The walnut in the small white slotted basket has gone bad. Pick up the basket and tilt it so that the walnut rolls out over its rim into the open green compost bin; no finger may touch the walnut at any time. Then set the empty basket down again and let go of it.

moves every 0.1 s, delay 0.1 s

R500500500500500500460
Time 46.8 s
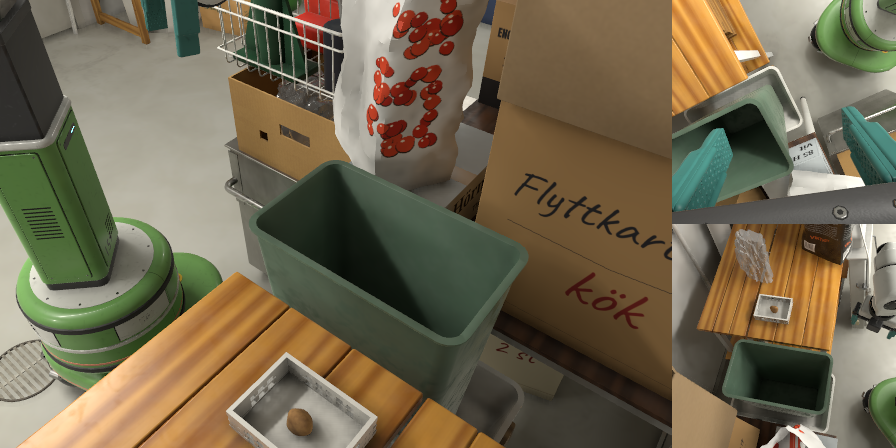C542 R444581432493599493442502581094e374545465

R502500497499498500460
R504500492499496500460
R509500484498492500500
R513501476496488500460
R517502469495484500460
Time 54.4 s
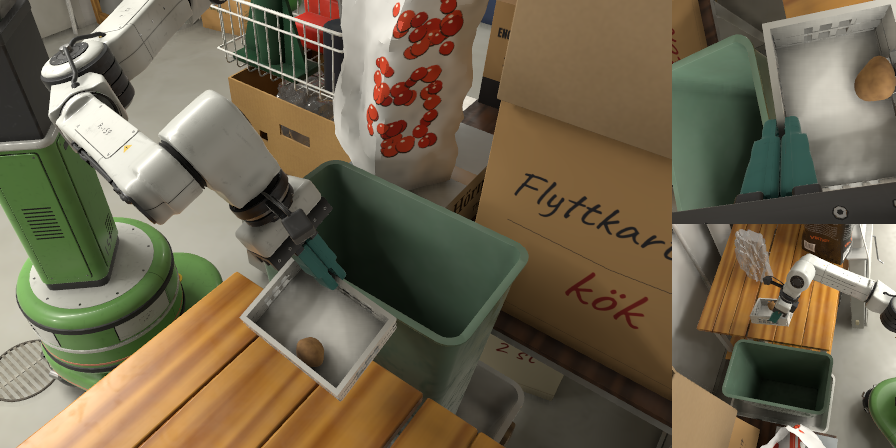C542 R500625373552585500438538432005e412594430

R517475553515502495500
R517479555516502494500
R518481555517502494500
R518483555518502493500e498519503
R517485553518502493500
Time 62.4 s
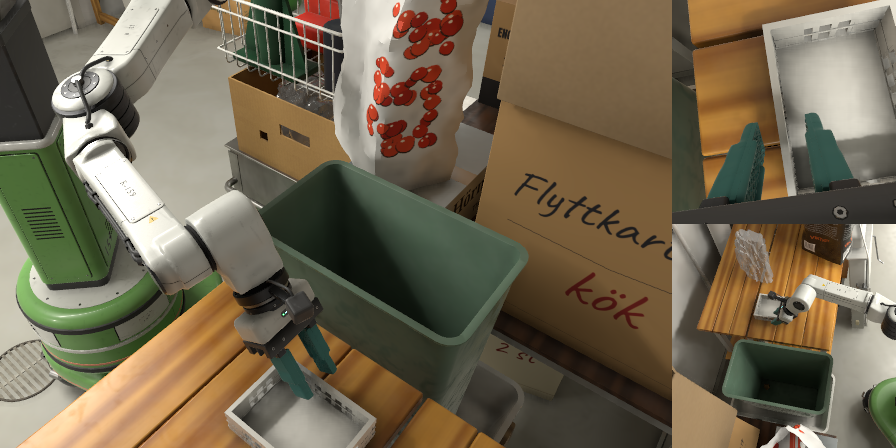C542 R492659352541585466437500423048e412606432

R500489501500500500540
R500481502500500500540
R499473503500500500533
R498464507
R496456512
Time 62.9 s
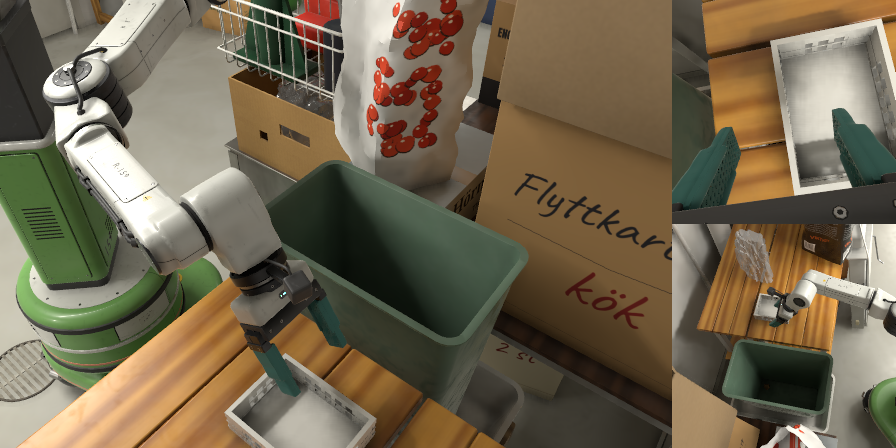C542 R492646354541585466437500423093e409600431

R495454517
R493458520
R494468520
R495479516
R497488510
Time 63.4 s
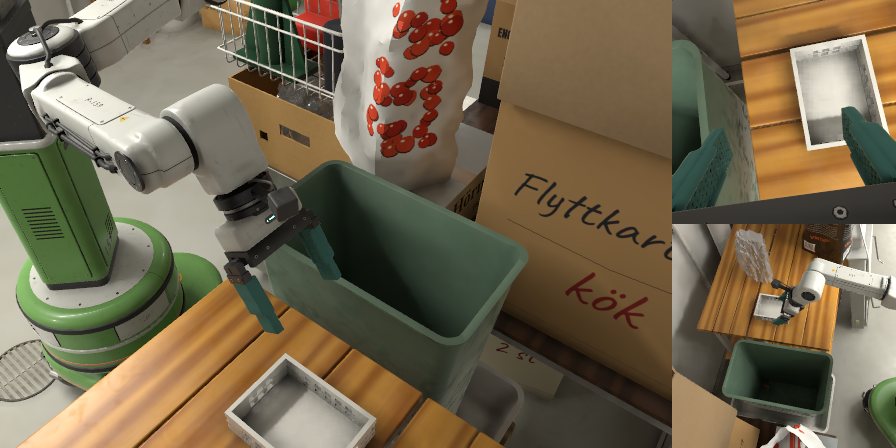C542 R489629363541585466437500423094e401589434

hold
hold
hold
hold
hold
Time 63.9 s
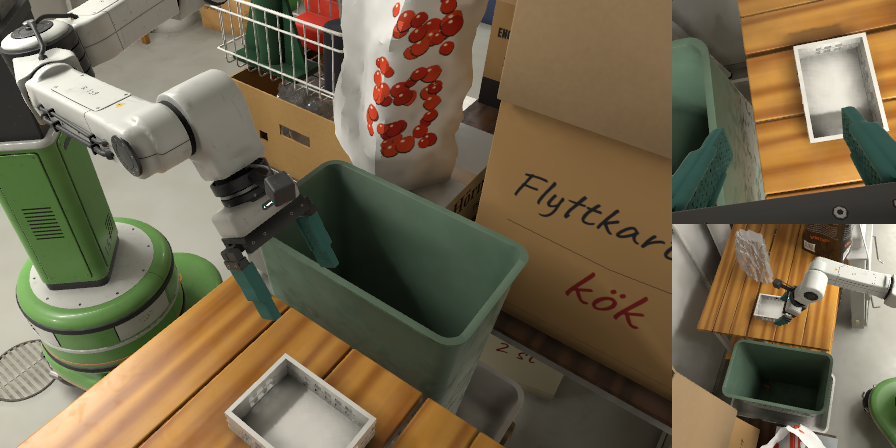C542 R489628363541585466437500422094e400588434

hold
hold
hold
hold
hold
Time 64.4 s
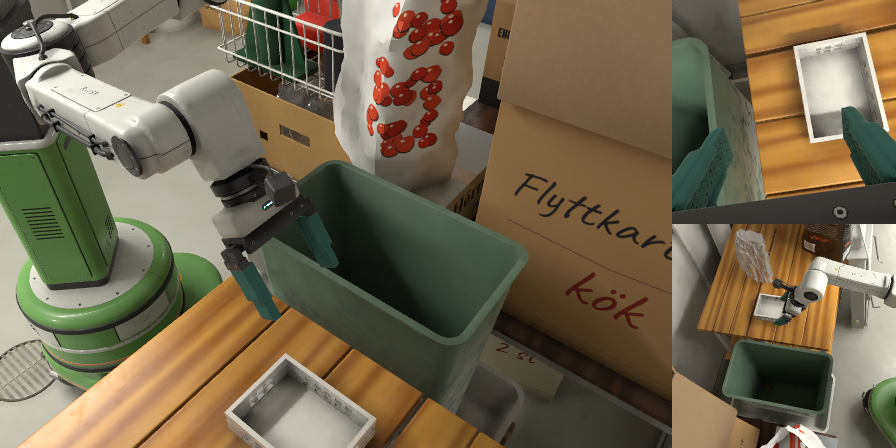C542 R489628363541585466437500422094e400589434

done
